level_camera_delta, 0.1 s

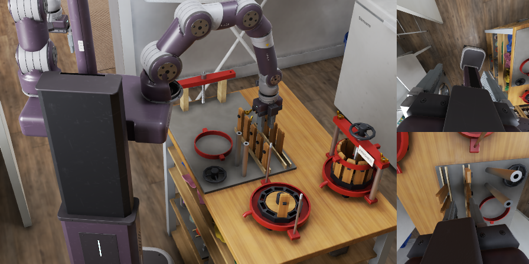R 250 1236 1514, 1 100 -1, -89 1 -46, 32. L -496 1023 1693, 0 100 0, 100 0 -8, 94. Base. Camera 1408, 0 64 77, 100 -1 0

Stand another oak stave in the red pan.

R473505534501510500500 L500500500500500500500 B500500500
